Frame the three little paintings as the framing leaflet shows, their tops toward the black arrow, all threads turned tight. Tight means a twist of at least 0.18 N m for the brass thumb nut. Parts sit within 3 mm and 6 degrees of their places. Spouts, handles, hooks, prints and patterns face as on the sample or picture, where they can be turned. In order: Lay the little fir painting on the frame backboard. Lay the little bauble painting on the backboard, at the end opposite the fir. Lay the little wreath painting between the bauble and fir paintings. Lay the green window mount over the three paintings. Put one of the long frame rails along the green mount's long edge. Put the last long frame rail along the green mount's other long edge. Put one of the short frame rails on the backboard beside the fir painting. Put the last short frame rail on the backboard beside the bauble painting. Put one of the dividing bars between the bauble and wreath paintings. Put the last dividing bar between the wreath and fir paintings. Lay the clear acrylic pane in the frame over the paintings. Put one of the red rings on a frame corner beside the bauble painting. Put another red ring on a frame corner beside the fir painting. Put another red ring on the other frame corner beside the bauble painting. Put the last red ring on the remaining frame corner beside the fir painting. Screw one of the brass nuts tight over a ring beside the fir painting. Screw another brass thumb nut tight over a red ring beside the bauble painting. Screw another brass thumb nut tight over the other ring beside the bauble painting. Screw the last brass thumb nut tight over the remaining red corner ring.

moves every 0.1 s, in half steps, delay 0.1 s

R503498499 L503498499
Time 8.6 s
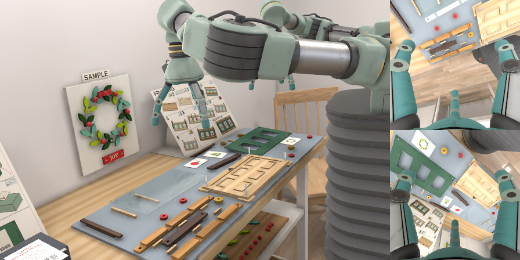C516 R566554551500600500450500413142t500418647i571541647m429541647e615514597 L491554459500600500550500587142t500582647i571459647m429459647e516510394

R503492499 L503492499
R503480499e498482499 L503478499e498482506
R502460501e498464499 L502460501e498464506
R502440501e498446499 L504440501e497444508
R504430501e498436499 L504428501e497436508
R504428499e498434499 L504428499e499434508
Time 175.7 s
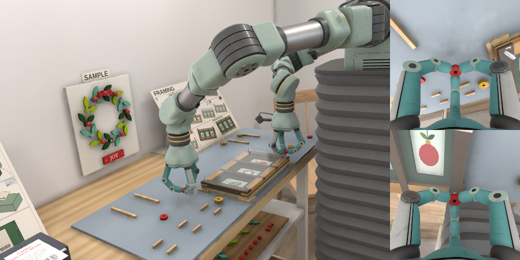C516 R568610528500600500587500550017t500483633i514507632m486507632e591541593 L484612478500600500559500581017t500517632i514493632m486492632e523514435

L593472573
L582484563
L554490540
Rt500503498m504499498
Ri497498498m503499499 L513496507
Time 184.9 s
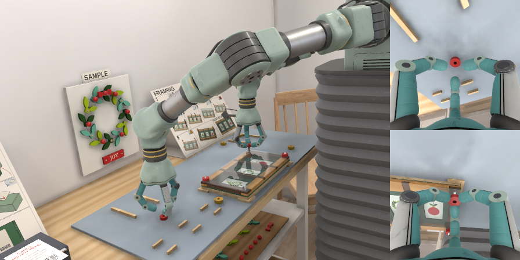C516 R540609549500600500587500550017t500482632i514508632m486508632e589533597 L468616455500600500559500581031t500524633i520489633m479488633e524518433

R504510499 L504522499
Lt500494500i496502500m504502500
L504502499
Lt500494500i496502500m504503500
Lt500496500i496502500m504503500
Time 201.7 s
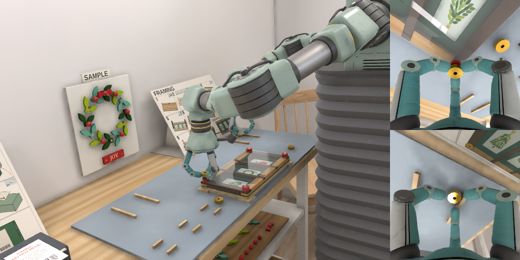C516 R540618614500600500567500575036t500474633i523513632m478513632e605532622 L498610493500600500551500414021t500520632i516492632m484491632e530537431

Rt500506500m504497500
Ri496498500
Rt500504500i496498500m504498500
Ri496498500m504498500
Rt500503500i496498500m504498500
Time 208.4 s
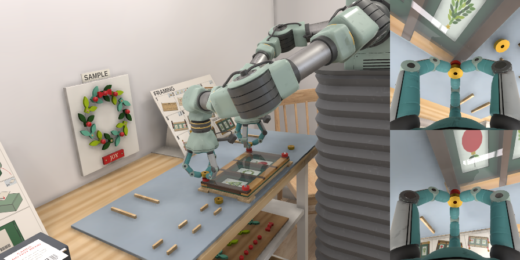C516 R541609548500600500401500487021t500481632i516508632m484508632e585518594 L498610493500600500551500414021t500520632i515492632m484491632e530537431

hold
hold
hold
R502498501500528500500t500505497i493496496m507496496 L503498499500528500500t500496498i493504496m506504497
R502498501500560500500i492496495m508495495 L503498499500558500500t500495497i492504495m507504496
R502498501500596500500t500505497e504524501 L503498499500596500500
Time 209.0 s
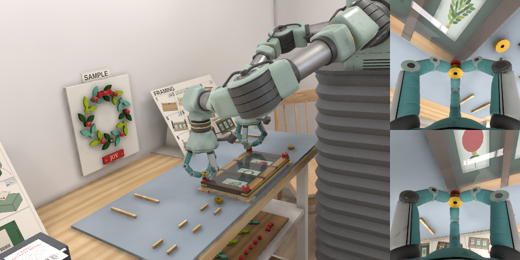C516 R541610548500600500401500489021t500482632i516508632m484509632e585519594 L498610493500600500549500413021t500520631i515492631m484492632e530537431

R502498501500618500500m508495495 L504498499500620500500i493505495
R502498501500632500500 L504498499500636500500t500496498
R502498501500638500500 L504498499500642500500i493506495
R502498501500640500500 L503498499500642500500
R500498500500642500500 L503498499499642502500
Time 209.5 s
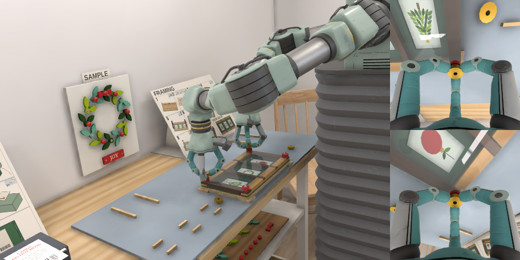C516 R540610548501600500422500562020t500482631i516507632m484509632e586523594 L498610493500600500472500404020t500519631i515492631m483492632e528533431

R502498501500642500500e508534503 L503498497499642502500
R502498501499642502500 L503498497499644502500
R501498503499640502500 L503498497500644500500
R501498503500640500500 L503498499498644499500e491480507
R501498503500640500500 L503498499497642501500
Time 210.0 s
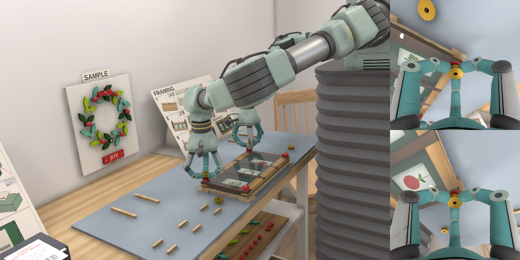C516 R540610548500600499508500600020t500482631i516507632m484509632e588529596 L499610493499600501404500471020t500519631i515492631m483492632e527530431

R501498503500640500500 L503498499499642502500m508502496
R501498503502640501500e511538498 L501498498499644502500
R501498503500640500500 L501498498500644500500
R501498503500640500500 L501498498500644500500
R503498503500642500500 L501498498498642499500
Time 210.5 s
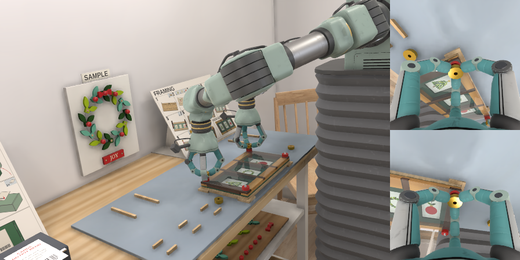C516 R540610548500600500587500550020t500482631i515507632m484509632e590536596 L498610493499600500423499564020t500519631i515492631m483492631e526527432

R503498503500642500500 L501498498499642502500
R503498503502642501500e510526495 L500498500499642502500
R504498501500640500500i492498496m508494495e504514495 L502498501499644502500
R504498501502640501500 L502498501499644502500
R504498501500640500500e499502496 L502498501497644501500
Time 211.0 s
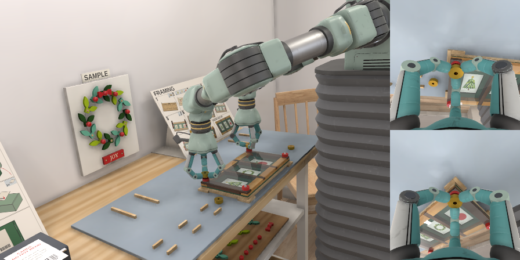C516 R540610549500600500590500455020t500482631i515507632m484509632e592542596 L498610493499600501511499599020t500520631i515493631m484493631e525524433

R504498501500640500500e499500497 L502500501498644499500
R504498501500640500500e499498497 L502498501498644499500
R504498501500640500500e499500497 L502498501500642500500
R504498499500640500500e501500498 L504498501500642500500m507501497
R504498499499640502500 L504500501499642502500
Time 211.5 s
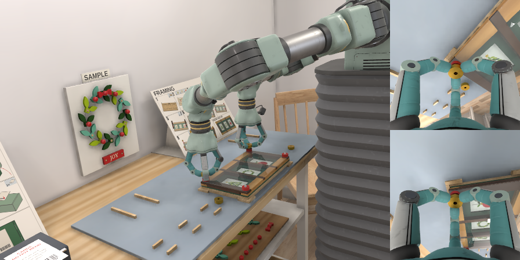C516 R541610549500600500514500401020t500482631i515508632m484509632e592542596 L498610493500600500590500544020t500520631i515493631m484493631e524521434

R504498499500640500500e503514492 L504498501499644502500
R504498499500638500500 L504498501499640502500
R504498499500620500500 L504498501500622500500e490484516
R504498499500590500500t500503498i493498496m506495496 L504498501498592499500t500497499i494504497m505501498
R504498501500530500500t500501500i498499499m502498499 L504498501500532500500t500499500i498502499m502501499
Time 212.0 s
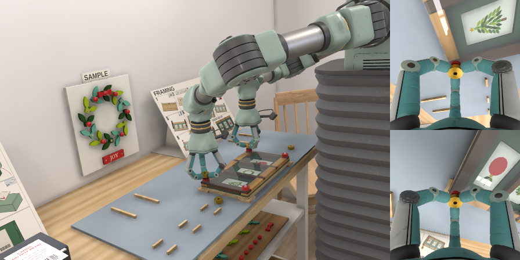C516 R541610548500600500427500432020t500482631i515508632m484509632e593545595 L498611493499600501587501451020t500519631i515492631m485492631e523519435

R504498501500470500500t500499500i501500500m499500500 L504498501500472500500t500501500i501500500m499500500
R504498501500416500500t500498500i502501500m498501500 L504498501500416500500t500502500i502499500m498499500
R502498501500382500500t500497500i502501500m498501500 L503498499500382500500t500502500
R503498499500364500500 L503498499500366500500
R503498499500358500500t500499500 L503496499500360500500
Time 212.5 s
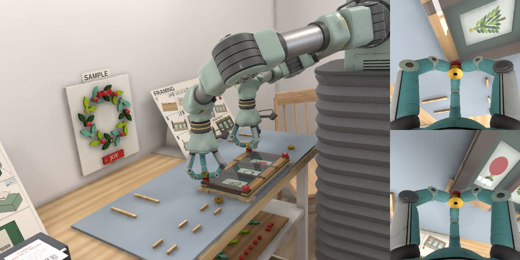C516 R541610548500600500439501421025t500480631i518510632m481509632e593544596 L498611493500600500594500465024t500521631i518492632m483491632e523518435

R504496499500358500500 L502496501502358501500
R504496499500358500500i501501500 L504494501502358501500
R504496499500358500500t500499501m500501500 L504496501502358501500i501499500m499499500
R503498499500358500500m500501500 L504496499500358500500t500500501i501498501
R502498501500358500500 L504496499500358500500
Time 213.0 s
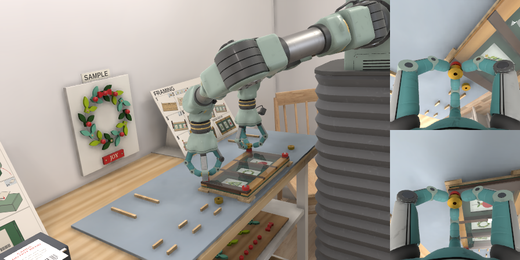C516 R541610548500600500532500405027t500479632i519510632m481510632e590536597 L498611493499600501581500559026t500522631i518491632m482490632e524521434

R502498501500358500500 L503496499500358500500
R502496501500358500500 L502494501500358500500i501499500
R504496501500358500500 L502496501502358501500m499499501
R504496501500358500500 L504496499502358501500
R504496501500358500500t500499500 L503496499502358501500t500501500e502508501
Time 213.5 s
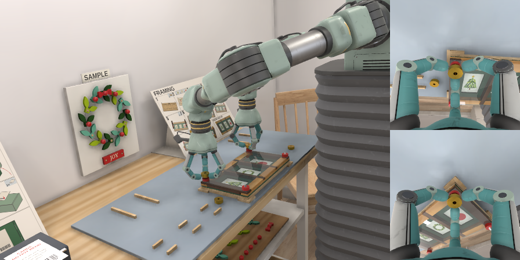C516 R540610548500600500597500475028t500478632i519511632m481511632e588529596 L498610493500600500496500600028t500522632i519489632m481489632e525525433

R502498501500358500500 L504496499500358500500
R502496501500358500500 L502496501500358500500
R502498501500358500500e493484489 L504496501500358500500
R504498501500358500500 L502496501502358501500
R504496501500358500500 L504496499503358499500
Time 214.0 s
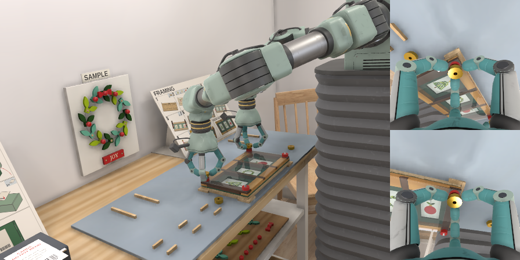C516 R540610548500600500574500567029t500477632i519511632m481511632e586523595 L498610493499600500414499552029t500523632i519489632m481489633e526527432

R504498501500358500500 L503496499503358499500
R503496499500358500500 L503496499501358498500
R503498499500356500500 L503496499500358500500
R502496501500356500500 L504496501500358500500
R504496501500358500500 L504496501500358500500
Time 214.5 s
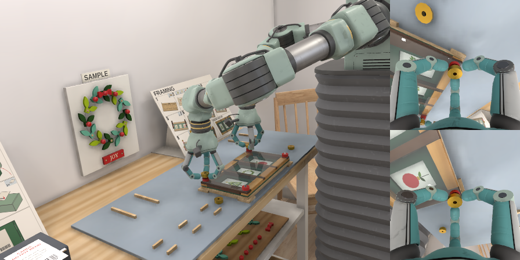C516 R540610548500600500485500599029t500477632i519511632m481511632e585519593 L498610493500600501410500457029t500523632i519489632m481489633e527530431

R502496501500358500500 L504494501500358500500
R504498501500358500500 L502496501500358500500
R502498501500358500500 L503496499500358500500
R504498501500362500500t500504500i496498500m503498500 L503496499502362501500t500496500i497502500m504502500
R502496501500380500500t500505500m504498500 L504496499502380501500t500495500i496502500
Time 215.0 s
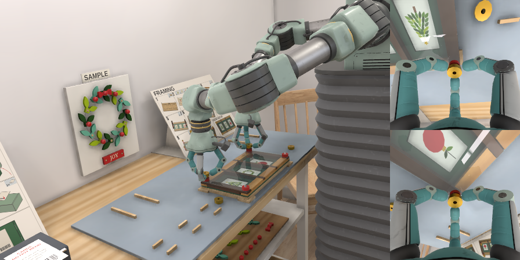C516 R540610548501600500409500542029t500477632i519511632m481511632e584515591 L498610493500600500486500401029t500523632i519489632m480489633e529534431

R504496499500404500500i496498500m504498500 L504496501502406501500m504503500
R504496501500440500500t500499500i499500500m501500500 L502496501500440500500t500496500i500499500m504502500
Rt500501498i496497497m504498497 Lt500501500i498501499m502502499
Rt500504497i493495495m507496495 Lt500498498i494503496m505504496
Rt500506497i491494494m509495494 Li492504495m506504495
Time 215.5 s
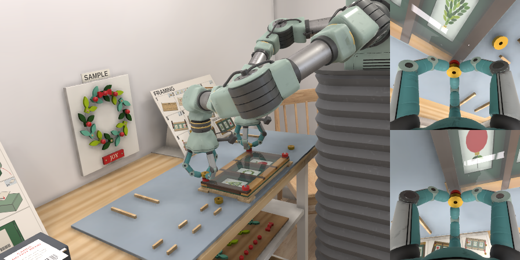C516 R540610548501600500402501481023t500480632i516511633m483509633e583513590 L498610493500600500546500411022t500518633i518491633m484490633e530537431

Rm508496495 Lt500497498i492502496m505504496
R504496499t500504498 Lt500497498
R504496499500514500500t500501499i495496496m505499497 L503496499500516500500t500496498i491503496m506504496
R504496499500542500500t500502499i494495496m506498497 L503496499500542500500t500495497i491503495m507505495
R504496499500576500500t500503498i493494495m506498496 L503496499500578500500e492484504
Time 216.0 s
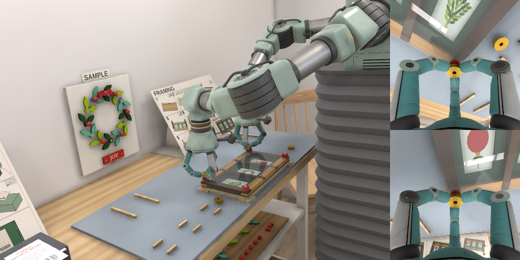C516 R540610549501600500402501481020t500482631i515510632m484508632e583514590 L498610493500600500546500411020t500518631i517492632m485491632e530537431

R504496499501608503500t500504498i492495495m507496496 L503494499500608500500
R504496499501628503500e502520505 L503494499500630500500t500496498i492505495
R504496499502638501500t500503498i493496495m505497496 L503494499500638500500t500497498i494504496m507503496
R504496499500642500500t500502499i494497497m504498498 L503496499499642502500t500498499i495504497m506502497
R502496501500642500500t500503499i493497496m505498497 L503496499499642502500t500497498i494504496m507502496
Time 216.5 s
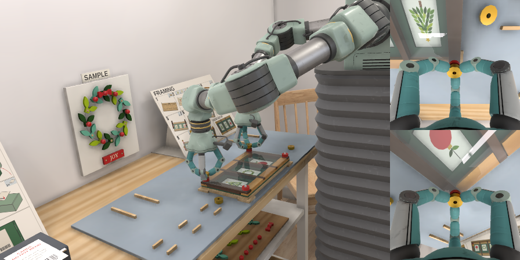C516 R540610548500600500412500548020t500482631i516509632m485508632e584516591 L498610493500600500478500402020t500518631i516491632m484492632e529533431

R502496501499642502500t500504498i492496495m506497496 L504496499499642502500t500496498i493505496m508503496
R502496501499642502500i491496494m507497495 L504496499500642500500m509504495
R502496501499642502500 L504494499500642500500
R502496501500642500500i492496495 L504496499498642499500
R502496501500642500500m507497496 L503496499497642501500
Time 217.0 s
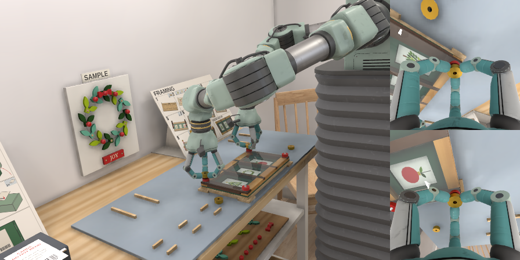C516 R540610548501600500492500600020t500482631i515509632m485508631e585519593 L498610493500600501406500465020t500518632i516492632m484491632e527530431

R502496501502642501500 L503496499499642502500
R502496501502642501500 L504496499500642500500t500495497e491480507
R504496501502642501500 L504494499500644500500
R504496501500642500500 L503496499498644499500
R503496503500642500500e509532505 L504496499499642502500
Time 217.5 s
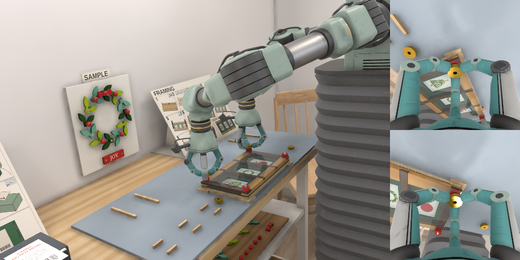C516 R540610548500600500578500562020t500482631i515509632m485508632e586523594 L498610493500600501419499559020t500518632i516492632m484492632e526526432

R503496503500642500500 L503496499499642502500
R503496503500644500500 L504494499499642502500
R503496503500644500500 L503494499500642500500
R503496503500644500500 L503496499498642499500
R505496504502642501500 L503496499500642500500
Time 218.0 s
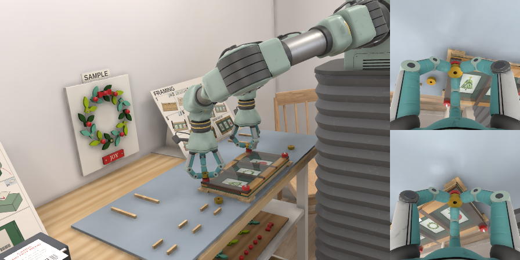C516 R540610548500600500595499469020t500482631i515510632m484508632e588529596 L498610493499600500504500600020t500518632i516493632m484492632e525524433

R506496502502642501500 L503496499499644502500
R506496502500642500500 L503494499499644502500
R506496502500642500500 L503494499499642502500
R506496502500642500500e514542496 L503494499499642502500
R506496502500642500500 L503496499500642500500
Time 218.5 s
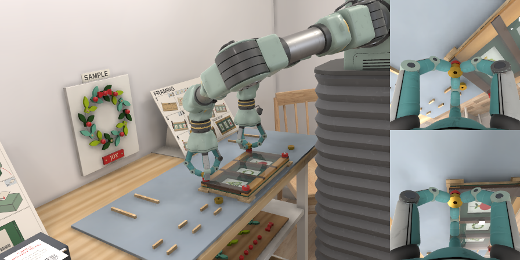C516 R540610548500600500526500404020t500482631i515510632m484509632e590535596 L498610493499600500586500551020t500519632i516493632m485492632e524521433

R506496502500642500500 L503496499500642500500
R506496500500642500500 L503496499497642501500e491482514
R506496500500630500500 L503496499499632502500
R506496500500610500500m507496495 L503494499499610502500i492504495m507502496
R504496499500562500500t500502499i496498498m504498498 L503494499500562500500t500497499i496502498m504501498
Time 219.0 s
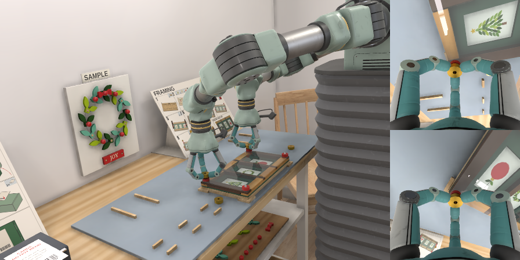C516 R540610549501600500435500424020t500482631i516510632m485509632e592543595 L498610493499600500590501457020t500518632i517493632m485492632e523518434

R504496499500502500500t500499500i499500500m500500501 L503494499500502500500t500501500i499500500m500501500
R504496499499442502500t500498500i501501500m499501500 L502496501500442500500t500502500i501499500m499500500
R504496499499396502500t500497500i502501500m497501500 L502496501500398500500t500503500i502499500m498499500
R504496499500372500500 L504496501500372500500t500503499m497499499
R504496499500362500500 L504496499500362500500t500502500i501499499
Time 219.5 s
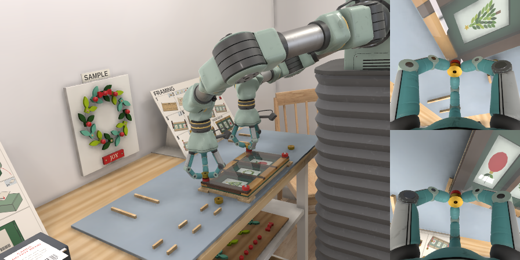C516 R540610549500600500434500425024t500480631i517512633m483510633e592543596 L498610493499600501590501456024t500520632i519492633m484490633e523518434

R503496499500358500500 L504496499500358500500
R503496499500358500500t500499501i501500500m499501500 L504498501501358498500i500498500
R504496499500358500500 L502498501502358501500m499499500
R504496501500358500500 L502496501502358501500
R504496501500358500500t500499500 L502496501502358501500t500500501i500499500m499499501
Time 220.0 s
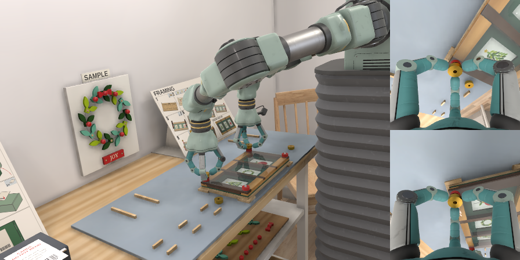C516 R540610548500600500525500403028t500478632i519512633m481511632e590535596 L498610493500600500587500549028t500522632i520490633m481490632e524521434

R504498501500358500500 L504496499500358500500
R502496501500358500500 L504496501500358500500e502512501
R502498501500358500500 L504496499500356500500
R503496499500358500500 L504498501502356501500
R504496499500358500500 L502496501502358501500
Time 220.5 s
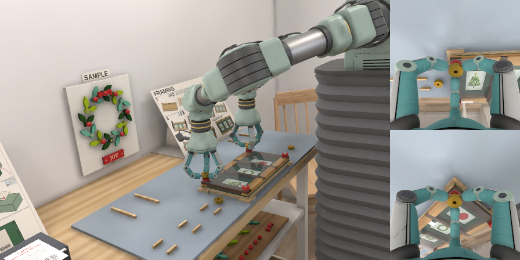C516 R540610548500600500594500467029t500478632i519512633m481511632e588528596 L498610492500600500507500600029t500522633i520489633m480489633e525524433

R504496499500358500500 L503498499500358500500
R504496501500358500500 L503496499500358500500
R504498501500358500500 L502498501500358500500
R503496503500358500500 L504496501502358501500e501512503
R502496501500358500500 L504496501502358501500
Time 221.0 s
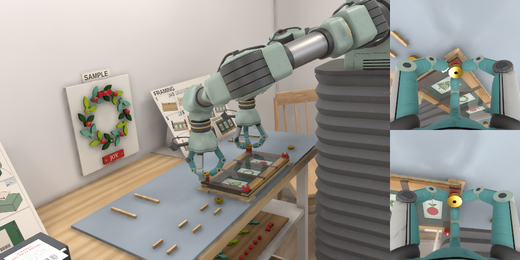C516 R540610548500600500579500561029t500478632i519512633m481511632e586522595 L498610492499600500420500560029t500522633i520489633m480489633e526527432

R503496499500358500500 L504496501502358501500
R503496499500358500500 L504496499501358498500
R504498499500358500500 L503498499501356498500
R504496501500356500500e496492492 L502496501500356500500
R504498501500356500500 L502498501500358500500
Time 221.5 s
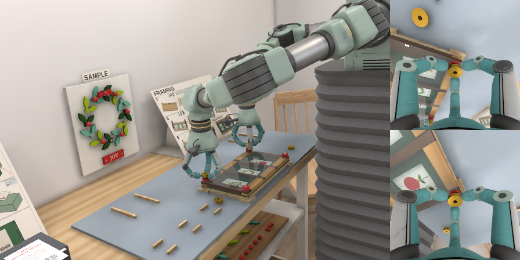C516 R540610548500600500493500600029t500478632i519512633m481511632e584518593 L498610492500600500406500467029t500522633i520489633m480489633e527529431

R504498501500356500500 L504496501500358500500
R504498501500358500500 L504496501502358501500
R503496499500358500500 L502496501502358501500
R503496499500358500500 L502498501500358500500
R502496501500370500500t500505500i496497499m504498500 L503498499500370500500t500495500i496502500m505503500
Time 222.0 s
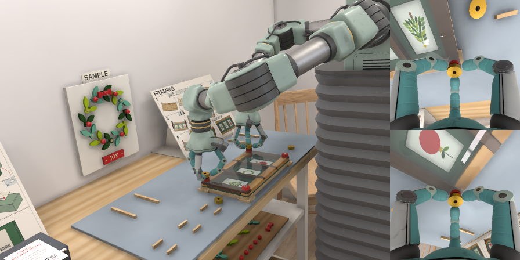C516 R540610548500600500413500549029t500478632i519512633m481511632e584515592 L498610493499600500476500403029t500522633i520489633m480489633e529533431

R504496501500390500500 L504498499500390500500
R504496501500422500500i496497500m504498500 L504496499500422500500t500495500i496502500e501506503
Rt500499500i500499500m501500500 L502496501500456500500t500500499i498500499m501501499
R504498501t500501499i496497497m503498498 Lt500499498i495502497m504503497
Rt500504497i493495494m507496495 Lt500497497i492503495m507505495
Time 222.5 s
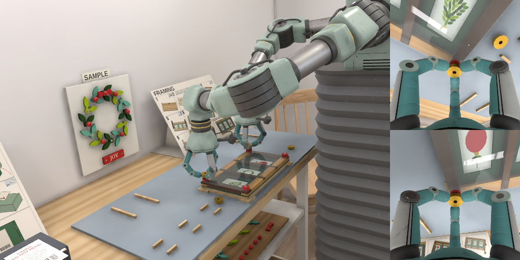C516 R540610548500600500402500480023t500481632i517511633m483510633e583513591 L498610493500600500545500411022t500518633i518491633m483490634e530536431

Ri492494494 Lt500496497i492504495m507505495
R504496501500500500500t500505497i492494495m508496495 Li491503495m507504495
Lt500496498i491504495m507504495
hold
R504496499500506500500 L503494499500504500500
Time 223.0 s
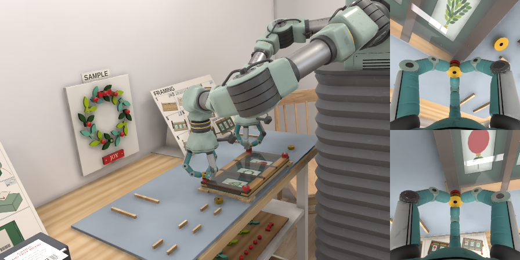C516 R540610548500600500403500477020t500482631i516510632m485509632e583513590 L498610493500600500547500412021t500518631i517491632m485491632e529536431

R504496499500528500500 L503494499500528500500
R504496499500560500500 L503494499500558500500
R504496501500594500500 L503494499500594500500
R504496499500620500500 L503494499499620502500
R504496499502634501500 L503496499499636502500
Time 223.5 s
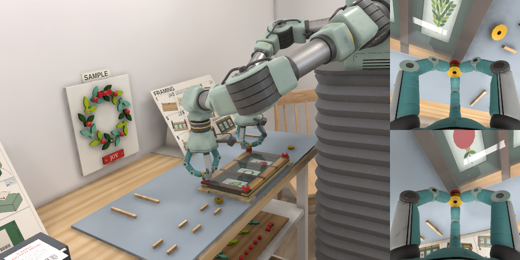C516 R540610548501600500401501511020t500482631i516510632m485509632e583514591 L498610493500600500516500401020t500517632i517491632m484491632e529535431

R504496499501640503500t500502499i494497497m503496498 L503494499500640500500
R504496499501642503500m504496497 L503494499500642500500m508504495
R504496501499642502500t500503498i493496496m505496497 L503494499500642500500
R504496501500642500500t500505497i492496495m506496496e506528508 L502494501500642500500
R504496501500642500500i491496495m506495496 L502494501500644500500i493505495m509503495
